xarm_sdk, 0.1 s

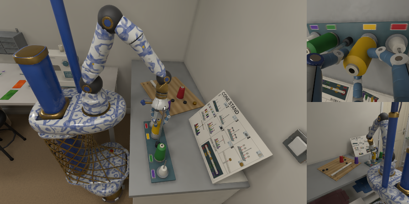R 408 -138 984, -5 -30 -95, 49 82 -29, 39, tips 0 -27 146, 24 14 146, -24 14 146. Base. Camera 274 -671 1603, 13 74 -66, 99 -10 9
arm.set_servo_cartesian([408.4, -138.1, 984.0, -163.2, 6.3, 151.0])
arm.set_gripper_position(232)
arm.move_thumb(0.0, -26.9, 145.7)
arm.move_index(23.9, 13.9, 145.7)
arm.move_middle(-24.1, 13.6, 145.9)
base.move(0.0, 0.0, 0.0)

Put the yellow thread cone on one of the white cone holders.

arm.set_servo_cartesian([408.5, -138.0, 957.7, -163.4, 6.5, 151.0])
arm.set_gripper_position(144)
arm.move_thumb(0.0, -17.4, 142.5)
arm.move_index(9.5, 6.6, 139.7)
arm.move_middle(-10.9, 6.7, 140.6)
